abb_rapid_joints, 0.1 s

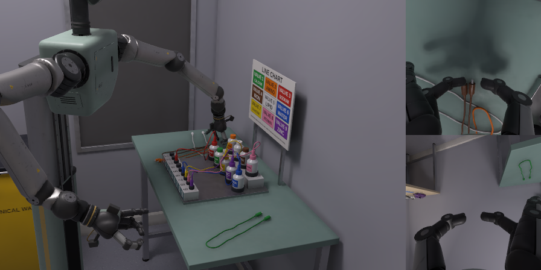R joints 41 102 -107 113 35 5 -16, 423 -504 228, 86 20 -47, -23 97 -1, 24, tips 0 -22 129, 23 99 132, 0 20 131, -23 102 129. L joints 66 53 -122 38 -39 15 -138, 489 690 24, 6 19 -98, 63 -77 -11, 24, tips 0 21 129, 23 -102 129, 0 -20 131, -23 -103 129. Torso joints 928. Base. Camera 743 -1524 993, -14 91 -39, 99 17 3
T_ROB_R: MoveAbsJ [40.9,102.4,-106.7,112.5,35.0,5.1,-16.0], vmax, fine, tool0;
T_ROB_R: g_MoveTo 23.9;
T_ROB_R: Set_thumb [0.0,-21.6,128.7];
T_ROB_R: Set_index [23.0,99.2,132.2];
T_ROB_R: Set_middle [0.0,20.0,130.9];
T_ROB_R: Set_ring [-23.0,102.4,129.3];
T_ROB_L: MoveAbsJ [66.1,53.0,-121.9,38.4,-38.9,15.0,-138.2], vmax, fine, tool0;
T_ROB_L: g_MoveTo 23.8;
T_ROB_L: Set_thumb [0.0,21.4,128.9];
T_ROB_L: Set_index [23.0,-102.3,129.0];
T_ROB_L: Set_middle [0.0,-20.0,130.8];
T_ROB_L: Set_ring [-23.0,-102.7,129.2];
Set_torso [928.3];
Set_base [0.0,0.0,0.0];

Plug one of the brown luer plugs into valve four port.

T_ROB_R: MoveAbsJ [40.9,102.4,-106.8,112.5,35.1,5.1,-16.1], vmax, fine, tool0;
T_ROB_R: g_MoveTo 23.8;
T_ROB_R: Set_thumb [0.0,-21.4,128.7];
T_ROB_R: Set_index [23.0,103.3,128.2];
T_ROB_R: Set_middle [0.0,20.1,130.8];
T_ROB_R: Set_ring [-23.0,101.5,129.6];
T_ROB_L: MoveAbsJ [62.2,49.2,-122.0,32.5,-36.2,16.2,-137.1], vmax, fine, tool0;
T_ROB_L: g_MoveTo 23.7;
T_ROB_L: Set_thumb [0.0,21.3,129.0];
T_ROB_L: Set_index [23.0,-101.8,129.8];
T_ROB_L: Set_middle [0.0,-20.0,130.9];
T_ROB_L: Set_ring [-23.0,-102.0,129.0];
Set_base [0.0,0.2,0.0];
